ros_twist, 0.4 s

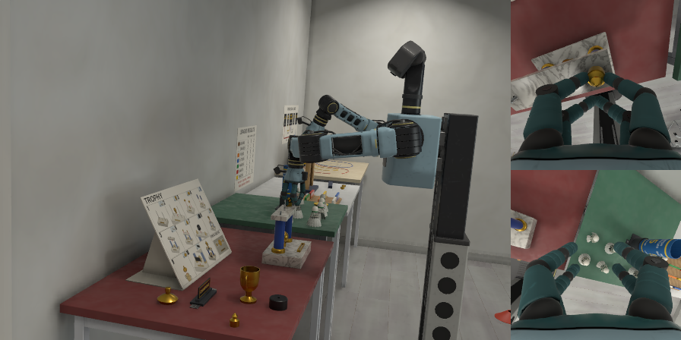R 455 -345 364, 41 -11 -91, 33 -91 25, 48, tips 19 -32 131, 19 32 131, -19 33 131, -19 -33 131. L 442 -80 194, 0 1 -100, -32 -95 -1, 17, tips 19 17 129, 19 -16 130, -19 -5 126, -19 5 126. Base. Camera 120 1843 587, 24 -96 -14, -97 -25 6

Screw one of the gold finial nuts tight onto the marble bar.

right_twist: {linear: {x: 0.000, y: 0.000, z: 0.000}, angular: {x: 0.00, y: 0.00, z: 0.00}}
right_gripper: {position: 0.049}
right_thumb: {thumb_x: 0.000, thumb_y: 0.000, thumb_z: 0.000}
right_index: {index_x: 0.000, index_y: 0.000, index_z: 0.000}
right_middle: {middle_x: 0.000, middle_y: 0.000, middle_z: 0.000}
right_ring: {ring_x: 0.000, ring_y: 0.000, ring_z: 0.000}
left_twist: {linear: {x: 0.032, y: 0.022, z: 0.000}, angular: {x: 0.00, y: 0.00, z: -2.11}}
left_gripper: {position: 0.002}
left_thumb: {thumb_x: 0.000, thumb_y: 0.002, thumb_z: 0.003}
left_index: {index_x: 0.000, index_y: 0.000, index_z: 0.000}
left_middle: {middle_x: 0.000, middle_y: 0.000, middle_z: 0.000}
left_ring: {ring_x: 0.000, ring_y: 0.000, ring_z: 0.000}
cmd_vel: {linear: {x: 0.000, y: 0.000}, angular: {z: 0.000}}
